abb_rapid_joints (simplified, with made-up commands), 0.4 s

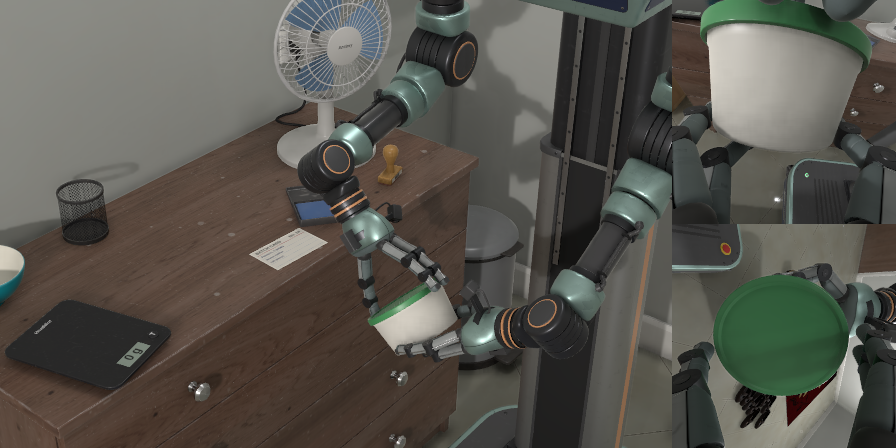R joints -11 1 91 44 -82 -97, 344 -87 108, 0 67 -74, 0 74 67, 126, tips 0 -80 142, 12 78 144, -12 79 144. L joints 0 -7 55 61 -71 -25, 338 -39 59, 0 -89 -45, -99 -5 9, 78, tips 0 53 145, 12 -67 145, -12 -18 145. Torso joints 901. Camera 1503 748 1099, -66 -55 -52, -64 77 -1
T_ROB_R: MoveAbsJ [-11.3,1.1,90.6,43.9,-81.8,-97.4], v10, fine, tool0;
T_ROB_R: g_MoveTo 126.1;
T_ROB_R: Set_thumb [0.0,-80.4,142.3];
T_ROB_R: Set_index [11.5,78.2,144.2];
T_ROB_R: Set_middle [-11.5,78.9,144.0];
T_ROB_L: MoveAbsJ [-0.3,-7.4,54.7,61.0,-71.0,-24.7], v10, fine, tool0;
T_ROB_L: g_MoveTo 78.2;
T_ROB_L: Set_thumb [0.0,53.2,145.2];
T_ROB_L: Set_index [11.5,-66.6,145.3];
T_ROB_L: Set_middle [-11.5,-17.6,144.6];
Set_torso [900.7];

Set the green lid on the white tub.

T_ROB_R: MoveAbsJ [-11.2,3.4,92.5,46.0,-83.2,-96.0], v50, fine, tool0;
T_ROB_R: g_MoveTo 118.2;
T_ROB_R: Set_thumb [0.0,-67.1,145.5];
T_ROB_R: Set_index [11.5,67.2,146.7];
T_ROB_R: Set_middle [-11.5,66.3,146.8];
T_ROB_L: g_MoveTo 63.3;
T_ROB_L: Set_thumb [0.0,30.1,144.2];
T_ROB_L: Set_index [11.5,-26.6,146.3];
T_ROB_L: Set_middle [-11.5,-18.5,145.2];
